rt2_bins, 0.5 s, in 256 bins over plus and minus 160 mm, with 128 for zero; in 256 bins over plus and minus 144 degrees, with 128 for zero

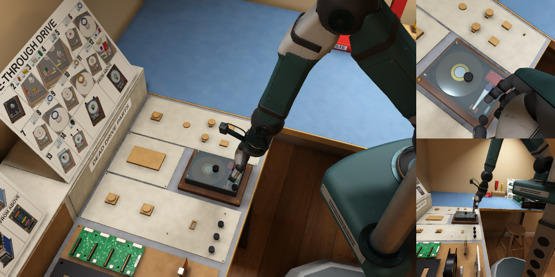R 304 331 92, -35 52 -78, 69 -42 -59, 29, tips 17 23 106, 16 90 125, 6 44 74. Base. Camera -340 606 1145, 59 -19 -79, -31 -95 0

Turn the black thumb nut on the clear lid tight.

0 129 126 123 121 118 167 195 128 129 128 129 118 114 129 128 129 128 128 128
